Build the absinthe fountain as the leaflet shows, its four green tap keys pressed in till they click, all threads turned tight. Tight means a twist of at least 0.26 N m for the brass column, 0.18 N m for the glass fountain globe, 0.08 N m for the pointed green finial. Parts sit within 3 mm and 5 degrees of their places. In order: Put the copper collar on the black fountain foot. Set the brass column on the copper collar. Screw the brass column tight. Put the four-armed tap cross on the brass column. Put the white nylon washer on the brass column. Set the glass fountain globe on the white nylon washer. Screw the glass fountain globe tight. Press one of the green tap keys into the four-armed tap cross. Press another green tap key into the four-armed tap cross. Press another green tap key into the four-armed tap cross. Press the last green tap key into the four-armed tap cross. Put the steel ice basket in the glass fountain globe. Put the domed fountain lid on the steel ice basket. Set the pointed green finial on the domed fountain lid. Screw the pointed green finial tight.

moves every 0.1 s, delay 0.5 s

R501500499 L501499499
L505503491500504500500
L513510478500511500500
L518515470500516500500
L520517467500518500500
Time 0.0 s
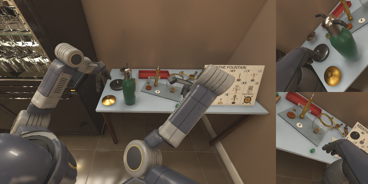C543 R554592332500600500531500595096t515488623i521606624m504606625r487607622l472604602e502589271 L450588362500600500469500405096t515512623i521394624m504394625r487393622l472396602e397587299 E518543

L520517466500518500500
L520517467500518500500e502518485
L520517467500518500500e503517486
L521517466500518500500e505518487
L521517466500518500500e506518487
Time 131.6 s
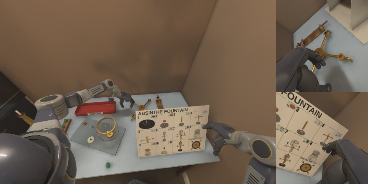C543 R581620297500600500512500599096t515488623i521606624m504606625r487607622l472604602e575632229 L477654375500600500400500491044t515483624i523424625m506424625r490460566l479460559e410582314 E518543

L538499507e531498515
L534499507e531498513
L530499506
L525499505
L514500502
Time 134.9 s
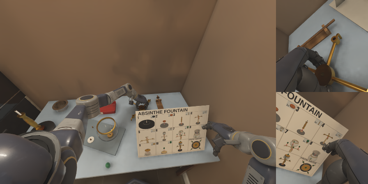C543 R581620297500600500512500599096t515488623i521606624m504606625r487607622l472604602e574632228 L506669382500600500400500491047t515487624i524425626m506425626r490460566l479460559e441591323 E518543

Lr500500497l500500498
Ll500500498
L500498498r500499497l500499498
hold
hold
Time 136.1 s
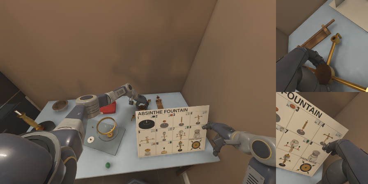C543 R581620297500600500512500599096t515488623i521606624m504606625r487607622l472604602e574632228 L506669382500600500400500491043t515483624i524425625m506425625r490459557l478458552e441591322 E518543

L471476506500499500500
L463476507
L458476508500499500500e478488496
L456476506500499500500e477487495
L455475503500499500500e476488493
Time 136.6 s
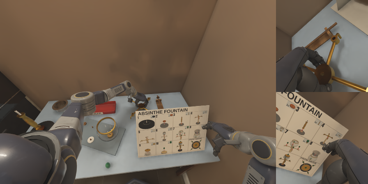C544 R581620296500600500512500599096t515488623i521606624m504606625r487607622l472604602e574632228 L504661382500600500400500491043t515483624i524425625m506425625r490458556l478458550e436586323 E518543

L456475497e473488490
L457475491500499500500e470488486
L459475484e467489481
L461474478500499500500e466488478
L463475474e467488475
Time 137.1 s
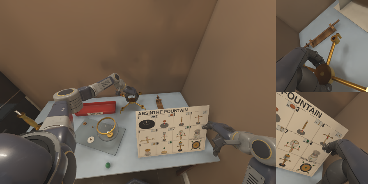C544 R581620297500600500512500599096t515488623i521606624m504606625r487607622l472604602e575632228 L484649387500600500401500489043t515483624i524425625m506425625r490458556l478458550e422580321 E518543

L465476471499499500500e469489472
L467476469499498500500e470489468
L469476467e473487468
L472478467500499500500e476488466
L476481469e481491469
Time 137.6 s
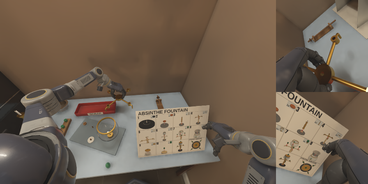C544 R581620297500600500512500599096t515488623i521606624m504606625r487607622l472604602e575632228 L460636381500600501401500487043t515483624i524425625m506425625r490458556l478458550e404574311 E518543

L484486477e488494478
L494493490e496495493
L500498498e500499500
L501499500e501501502
Le501500502
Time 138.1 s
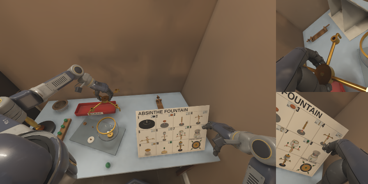C543 R582620297500600500512500599096t515488623i521606624m504606625r487607622l472604602e575632228 L441623365500600501401500485043t515483624i524425625m506425625r490458556l478458550e387567293 E518543

hold
R500498498 L500497498
R501495498e501496501 L501494498e500495501
R501491499e501491501 L501489499t501473494r500499500e501489501
R501486499e500486500 L501484499e501485502
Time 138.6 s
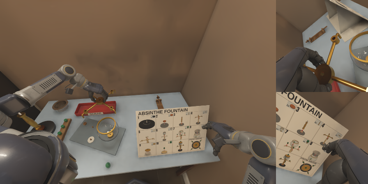C543 R582620297500600500512500599096t515488623i521606624m504606625r487607622l472604602e575632228 L437620359500600500401500485043t515483624i524425625m506425625r490458556l478458550e384565287 E518543

R501482499e500482500 L501480499e501482501
R500478498e502479501 L501477498e501479501
R500475498e506477504 L501474498e500478501
R501476499e505478504 L500474499e500479501
R501479499e502480501 L500477499e501480501
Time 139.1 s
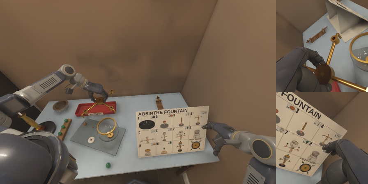C543 R582620297500600500512500599096t515488623i521606624m504606625r487607622l472604602e575632228 L437620359500600500401500485043t515483624i524425625m506425625r490457556l478458550e384565287 E518543

R501480498e500480500 L501479499e501480501
R501480498e500480500 L501478498e501480501
R500481499e499481499 L501479498e501480501
R500481499e500480500 L501479498e501480501
R501481498e500480500 L501479499e501480501
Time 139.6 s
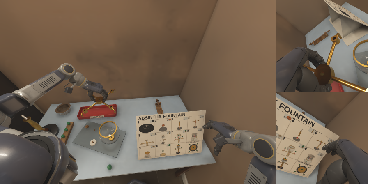C543 R582618297500600500512500599096t515488623i521606624m504606625r487607622l472604602e577631230 L437618359500600500401500485043t515483624i524425625m506425625r490457556l478458550e384564287 E518543

R501480498e501480501 L501478499e501480501
R501480499e500480501 L500479499e501481501
R501479499e500480501 L500478498e500480501
R500480498e499480500 L501478498e500480501
R500480498e500480500 L501478498e501479501
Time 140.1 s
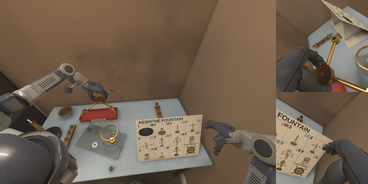C543 R581618297500600500512500599096t515488623i521606624m504606625r487607622l472604602e577631229 L437619359500600500401500485043t515483624i524425625m506425625r490457556l478458550e384564287 E518543

R501480498e501480500 L501478498e501479501
R501481498e500480500 L501479499e501481501
R501481499e499481500 L501480499e501481502
R501480499e501480501 L501478498e501480501
R501481498e501480500 L500479498e500480501
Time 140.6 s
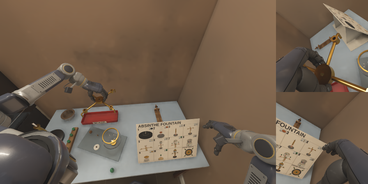C543 R581618297500600500512500599096t515488623i521606624m504606625r487607622l472604602e577631230 L437618359500600500401500485043t515483624i524425625m506425625r490457556l478458550e384565287 E518543

R501481498e500481500 L500480498e501481501
R500480498e500480500 L501479498e501481501
R500480498e500480500 L501478498e501480502
R501481498e499481500 L501479499e501480502
R501484499e496482498 L501483499e501482502
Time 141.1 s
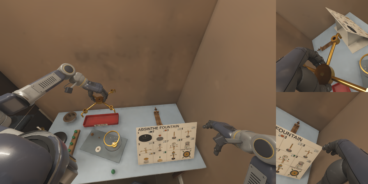C543 R582618297500600500512500599096t515488623i521606624m504606625r487607622l472604602e577630230 L437619359500600500401500485043t515483624i524425625m506425625r490457556l478458550e384563287 E518543

R501489499e494486496 L501487498e501486501
R501494498e496492498 L501492498e501492501
hold
hold
hold
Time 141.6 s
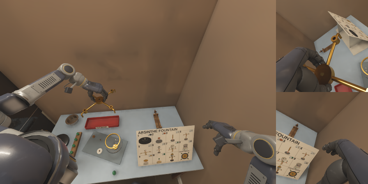C543 R581618297500600500512500599096t515488623i521606624m504606625r487607622l472604602e577631229 L437619359500600500401500485043t515483624i524425625m506425625r490457556l478458550e384565287 E518543

B498505500
B494514500
L498498498 B489524500
B485534500
B482543500
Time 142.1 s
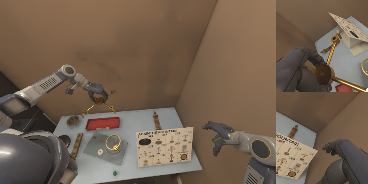C543 R582620297500600500512500599096t515488623i521606624m504606625r487607622l472604602e575632228 L437620359500600500401500485043t515483624i524425625m506425625r490457556l478458550e384565287 E518543

B479549500
B477553500
B477555500
B477555500
Lt503473494m500513497 B477553500
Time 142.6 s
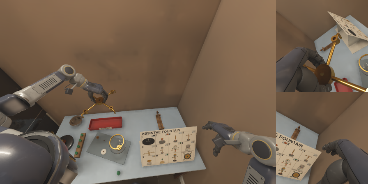C544 R580620296499600500512500599096t515488623i521606624m504606625r487607622l472604602e572632228 L436620359499600500401499485043t515483624i524425625m506425625r490457556l478458550e381565286 E518543

B478549500
B481544500
B485536501
B488527501
B492518500
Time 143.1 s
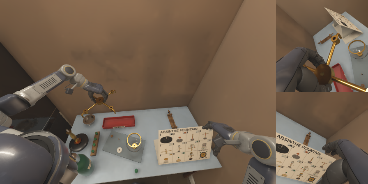C543 R582620297500600500512500599096t515488623i521606624m504606625r487607622l472604602e572632228 L437620359500600500401500485043t515483624i524425625m506425625r490457556l478458550e381565287 E518543

hold
hold
hold
hold
hold
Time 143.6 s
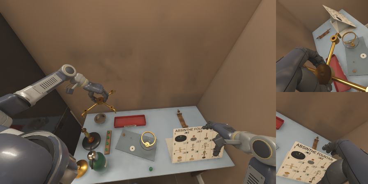C543 R583619297501600500512500599096t515488623i521606624m504606625r487607622l472604602e577632228 L438620359500600500401500485043t516483624i524425625m506425626r490457556l478458550e386565287 E518543

hold
hold
hold
hold
hold
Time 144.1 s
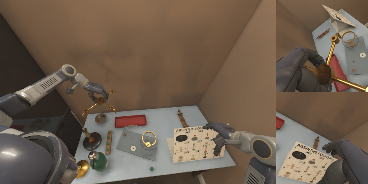C543 R582620297500600500512500599096t515488623i521606624m504606625r487607622l472604602e574632228 L437620359499600500401499485043t516483624i524425625m506425626r490457556l478458550e383565287 E518543

L491507494
L478516490500501500500
L469523487500502500500
L465527486500502500500t501473493m500513496e496512486
L464529486500502500500
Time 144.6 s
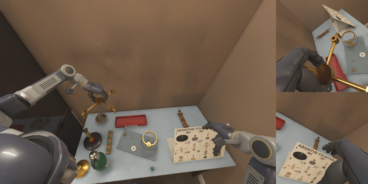C543 R582620297500600500512500599096t515488623i521606624m504606625r487607622l472604602e575632228 L437620359500600500401500485043t516483624i524425625m506425626r490457556l478458550e384565287 E518543

L465529486500502500500
L466529486500502500500
L467529486e501514493
L470528487500501501500e501510496
R500500498 L475525489500502501500e502508499
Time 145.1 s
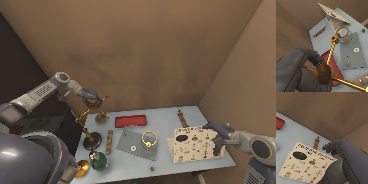C543 R582620297500600500512500599096t515488623i521606624m504606625r487607622l472604602e575632228 L425631355500600500401500487043t516483624i524425625m506425626r490457556l478458550e382571281 E518543

L483522492
L491519495
L497511497
hold
hold
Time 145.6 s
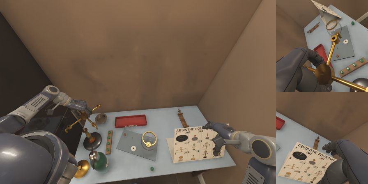C543 R582620297500600500512500599096t515488623i521606624m504606625r487607622l472604602e575632228 L405648348500600500401500490043t515483624i524425625m506425626r490457556l478458550e382579275 E518543

hold
L497511494
L494524490501500500500
L493529489502501500500e505514498
L493526490e505512500
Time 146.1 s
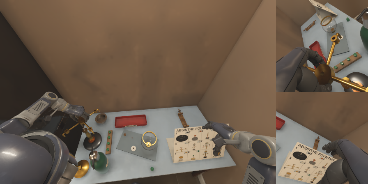C543 R582620297500600500512500599096t515488623i521606624m504606625r487607622l472604602e575632228 L400657346500600500400500491043t515483624i524425625m506425626r490457556l478458550e383583276 E518543

L497515493e503507500
L500503497e501502500
Le500499500
hold
hold
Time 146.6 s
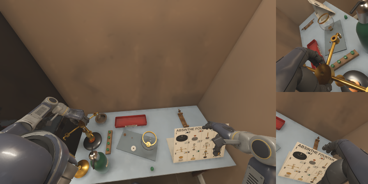C543 R581620297500600500512500599096t515488623i521606624m504606625r487607622l472604602e575632228 L398664344500600501400500491043t515483624i524425625m506425626r490457556l478458550e385588275 E518543

L500501499
L500503499
L501503499
L501502499
L501502498
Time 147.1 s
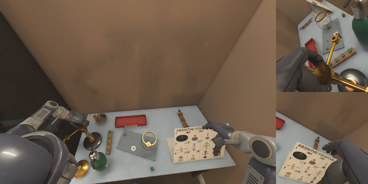C543 R582620297500600500512500599096t515488623i521606624m504606625r487607622l472604602e575632228 L396670342500600502400500492043t515483624i524425625m506425626r490457556l478458550e385590275 E518543

L501501498
hold
hold
L501505499
L501512498
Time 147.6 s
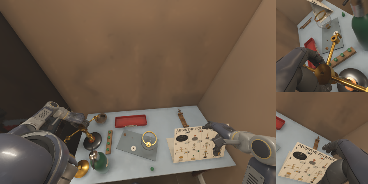C543 R582620297500600500512500599096t515488623i521606624m504606625r487607622l472604602e575632228 L396672342500600502400500492043t515483624i524425625m506425626r490457556l478458550e386591275 E518543

L501514498
L500513499
L501511499
L501507499
L501502498
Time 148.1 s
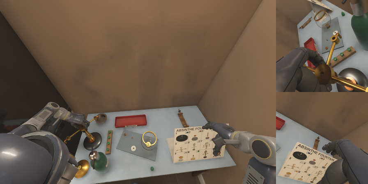C543 R582620297500600500512500599096t515488623i521606624m504606625r487607622l472604602e575632228 L396674342500600502400500492043t515483624i524425625m506425626r490457556l478458550e387592276 E518543

L501499498
hold
hold
L500499499t500486498i499507499m500507498
Lt500499500i500501500m500501500
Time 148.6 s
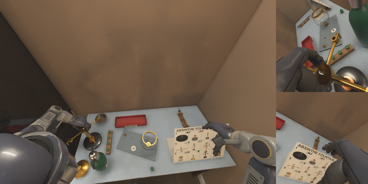C543 R582620297500600500512500599096t515488623i521606624m504606625r487607622l472604602e575632228 L396682342500600501400500492043t515483624i524425625m506425626r490457556l478458550e390596279 E518543

Lt500501500i500499500m500499500
Lt500502500i500497500m500497500
Lt500503500i500496500m500496500
Lt500507500i500492500m500492500r500501502l500501501
Lt500508500i500492500m500491500r500500504l501503503
Lt500505500m500494500r500501505l500502504
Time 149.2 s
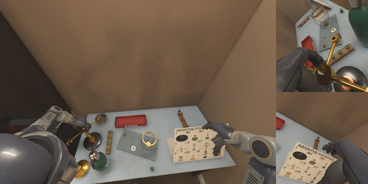C543 R581620297500600500512500599096t515488623i521606624m504606625r487607622l472604602e575632228 L396682342500600502400500492046t515485625i524424625m506424626r490457556l478458550e390596279 E518543

Lr500501503l501501506
Lr500503504l500501505
Lr500502504
Lt500499500l500500502
Lr500500502
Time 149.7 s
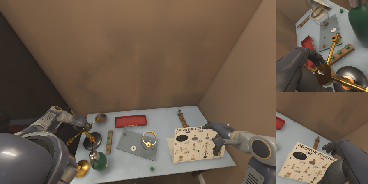C543 R581620297500600500512500599096t515488623i521606624m504606625r487607622l472604602e575632228 L396682342500600502400500492060t515491625i524416625m506416626r490457558l478459552e390596279 E518543

Lr500500502l501500501
L501494499e497494500
L501485499
L501478498
L501476498
L501477499
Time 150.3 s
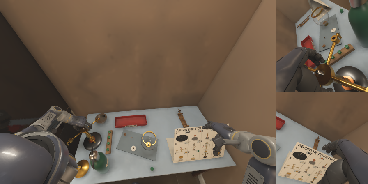C543 R581620297500600500512500599096t515488623i521606624m504606625r487607622l472604602e575632228 L396682342500600502400500492064t515493625i524414625m506414626r490460565l478461559e390596279 E518543

L500477499
L500483499
L501492499e497493500
hold
hold
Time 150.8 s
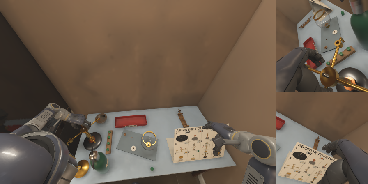C543 R581620297500600500512500599096t515488623i521606624m504606625r487607622l472604602e575632228 L396674342500600502400500492064t515493625i524414625m506414626r490460566l479461559e387592276 E518543

hold
Le504510497
Le508520495
Le510523495
Le511522497
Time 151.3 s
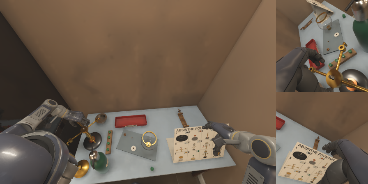C543 R581620297500600500512500599096t515488623i521606624m504606625r487607622l472604602e575632229 L396667342500600502400500492064t515493625i524414625m506414626r490460566l479461559e384588274 E518543

Le512521499
L501499499e514520500
Le514519501
Le514518503
Le515517504
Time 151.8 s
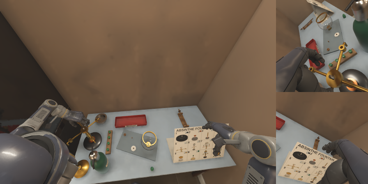C543 R581620297500600500512500599096t515488623i521606624m504606625r487607622l472604602e575632229 L396667342500600502400500492064t515493625i524414625m506414626r490460566l479461559e387595273 E518543

Le516516505
Le516514507
Le516513507
Le516512508
Le517511509
